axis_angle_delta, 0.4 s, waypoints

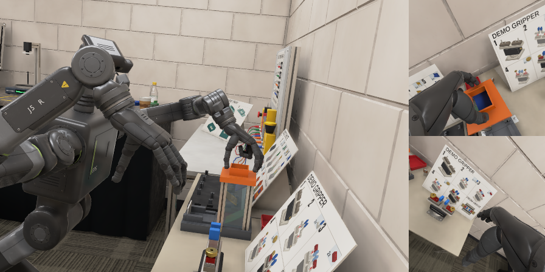R 362 -449 296, 0 0 -100, 100 0 0, 96, tips 15 -12 123, 21 106 124, 4 106 125, -13 107 122, -28 104 102. L 542 29 210, 0 -25 -97, -100 2 -1, 74, tips 15 -3 124, 24 -90 126, 6 -94 125, -10 -41 65, -21 -39 58. Base. Camera 511 -1090 524, -8 98 -20, 99 10 10

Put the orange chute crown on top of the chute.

right position: 0.0 0.0 0.0
left position: -1.9 2.1 4.9; rotation: 0.52 -0.10 -0.85 4.1; gripper: 7.3; thumb: 0.0 0.0 0.0; index: 0.0 0.0 0.0; middle: 0.1 0.4 -0.1; ring: 0.0 0.0 0.1; little: 0.0 0.0 0.1
base: 0.0 0.0 0.0
